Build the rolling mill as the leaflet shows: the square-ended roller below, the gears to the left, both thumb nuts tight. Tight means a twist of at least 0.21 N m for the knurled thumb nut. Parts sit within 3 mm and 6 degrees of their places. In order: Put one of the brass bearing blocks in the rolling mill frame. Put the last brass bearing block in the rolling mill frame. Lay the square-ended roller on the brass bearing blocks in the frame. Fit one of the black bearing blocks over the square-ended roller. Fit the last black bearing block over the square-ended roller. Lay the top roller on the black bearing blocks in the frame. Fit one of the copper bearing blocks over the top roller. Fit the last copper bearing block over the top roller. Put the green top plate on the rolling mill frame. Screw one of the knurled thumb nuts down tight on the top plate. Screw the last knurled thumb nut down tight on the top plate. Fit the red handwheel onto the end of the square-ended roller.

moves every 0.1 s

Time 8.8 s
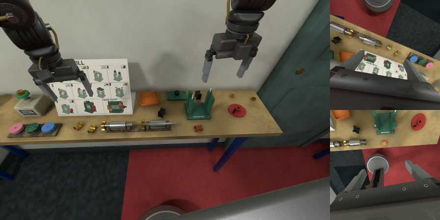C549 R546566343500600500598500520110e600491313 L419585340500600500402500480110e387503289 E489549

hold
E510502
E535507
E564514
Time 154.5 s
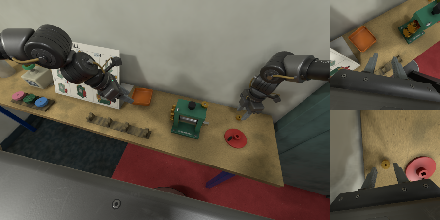C554 R596646349500600500505500400047e618543302 L463610347545586524548500412041e373539319 E512554

R500518498
R500515500
R500509500
hold
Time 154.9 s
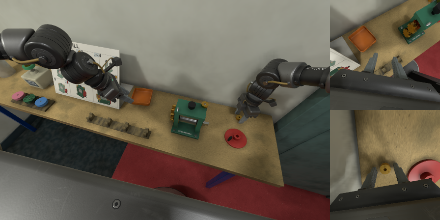C554 R596652349500600500505500400047e617547303 L463610347545586524548500412041e373539319 E512554

R500500499
R500500499500500499460
R500500500500500499460
R500500500500500500460
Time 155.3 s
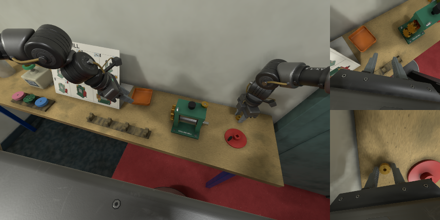C554 R596652349500600500505500400029e617547303 L463610347545586524548500412041e373539319 E512554

R500500500500500500471
hold
hold
R500489500
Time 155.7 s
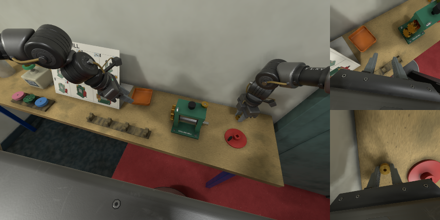C554 R596652349501600500505500400027e617547303 L463610347545586524548500412041e373539319 E512554

R500478500
R500467500
R499462499
R496459499500499500500
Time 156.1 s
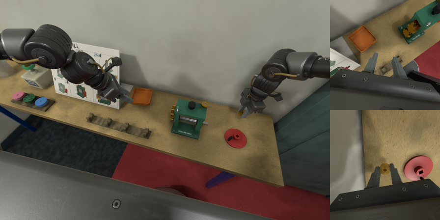C554 R596640349500600500505500400027e619539301 L463610347545586524548500412041e373539319 E512554

R492460498500498500500
R485462498500495500500
R477463497500492500500
R463465494499488500500
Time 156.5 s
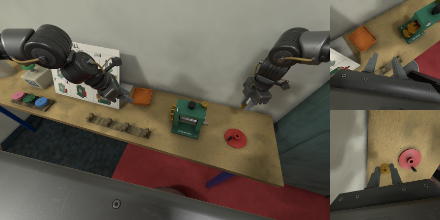C554 R590624348500600501512501401027e618528300 L463610347545586524548500412041e373539319 E512554

R451468492499484500500
R443472491500481500500
R441475491500480500500
R440476491500479500500e463478511
